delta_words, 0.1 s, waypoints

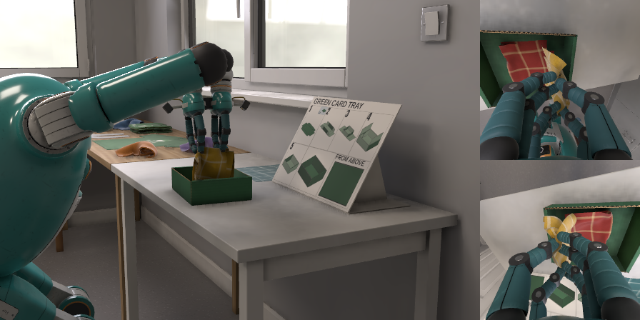R -110 220 1486, 14 97 -19, -33 22 92, 0, tips 0 -10 145, 12 4 145, -12 3 147. L -49 219 1508, 2 97 -24, 33 -23 -92, 0, tips 0 1 145, 12 -13 144, -12 -8 148. Base. Camera 365, 0 17 99, 100 1 0

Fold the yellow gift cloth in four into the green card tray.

R right 1 down 1 near 3 tipnear 1t500512494i500494497m500489495 L right 2 down 1 near 3 tipnear 1 open 1t500490495i500502499m500516493 B500500500
